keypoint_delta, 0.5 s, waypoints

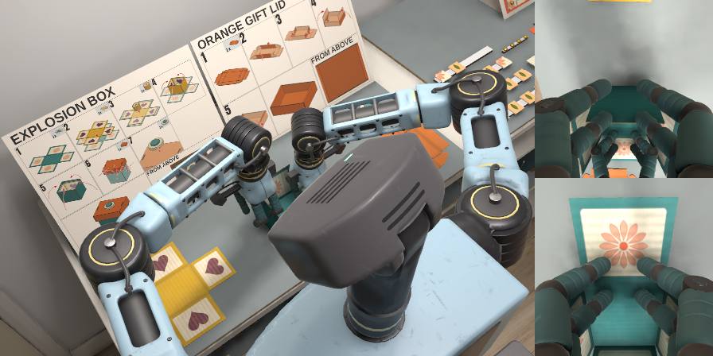R 17 1005 694, 0 100 0, 58 0 -81, 23, tips 19 -20 131, 19 20 131, -19 19 131, -19 -19 131. L -91 932 615, 0 100 -1, -58 1 81, 23, tips 18 19 132, 19 -19 131, -19 -20 131, -19 20 131. Base. Camera 1870, -6 80 60, 100 8 0

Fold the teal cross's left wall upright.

R500506501498500502504500495t500498501i500500500m500500501r500498501 L526551518511500505506501513t500500500i500500500m500500501r500499499 B500500500
